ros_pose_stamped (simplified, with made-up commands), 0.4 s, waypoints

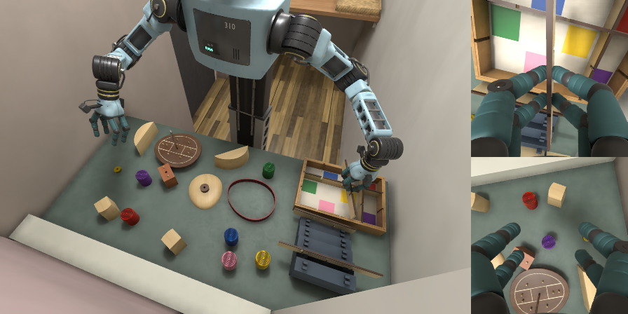R 491 -241 1174, 50 0 -87, -1 -100 0, 63, tips 19 -40 131, 19 40 131, -19 40 131, -19 -40 131. L 188 552 1000, 4 -7 -100, -37 93 -8, 0, tips 19 7 130, 19 -7 131, -19 -7 131, -19 8 131. Base. Camera 731 388 1769, -49 -29 -82, -47 88 -3
right_pose: {position: {x: 0.4906, y: -0.2412, z: 1.1741}, orientation: {x: 0.966, y: -0.006, z: 0.258, w: 0.001}}
right_gripper: {position: 0.0635}
right_thumb: {thumb_x: 0.0186, thumb_y: -0.0398, thumb_z: 0.1311}
right_index: {index_x: 0.0186, index_y: 0.0399, index_z: 0.1313}
right_middle: {middle_x: -0.0186, middle_y: 0.0399, middle_z: 0.1313}
right_ring: {ring_x: -0.0186, ring_y: -0.0401, ring_z: 0.1311}
left_pose: {position: {x: 0.1876, y: 0.5520, z: 1.0000}, orientation: {x: -0.186, y: 0.982, z: -0.037, w: 0.011}}
left_gripper: {position: 0.0000}
left_thumb: {thumb_x: 0.0187, thumb_y: 0.0075, thumb_z: 0.1297}
left_index: {index_x: 0.0186, index_y: -0.0068, index_z: 0.1311}
left_middle: {middle_x: -0.0186, middle_y: -0.0068, middle_z: 0.1307}
left_ring: {ring_x: -0.0186, ring_y: 0.0077, ring_z: 0.1308}
base: {forward: 0.0000, left: 0.0000, turn_left: 0.000}

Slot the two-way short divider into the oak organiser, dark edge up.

right_pose: {position: {x: 0.4907, y: -0.2409, z: 1.1742}, orientation: {x: 0.966, y: -0.006, z: 0.258, w: 0.001}}
right_gripper: {position: 0.0637}
right_thumb: {thumb_x: 0.0186, thumb_y: -0.0402, thumb_z: 0.1312}
right_index: {index_x: 0.0186, index_y: 0.0398, index_z: 0.1314}
right_middle: {middle_x: -0.0186, middle_y: 0.0398, middle_z: 0.1314}
right_ring: {ring_x: -0.0186, ring_y: -0.0401, ring_z: 0.1314}
left_pose: {position: {x: 0.1528, y: 0.5526, z: 0.9534}, orientation: {x: -0.080, y: 0.996, z: -0.040, w: 0.006}}
left_thumb: {thumb_x: 0.0187, thumb_y: -0.0165, thumb_z: 0.1147}
left_index: {index_x: 0.0186, index_y: 0.0307, index_z: 0.0999}
left_middle: {middle_x: -0.0186, middle_y: 0.0303, middle_z: 0.1004}
left_ring: {ring_x: -0.0186, ring_y: -0.0301, ring_z: 0.1009}
base: {forward: -0.0001, left: 0.0000, turn_left: 0.000}
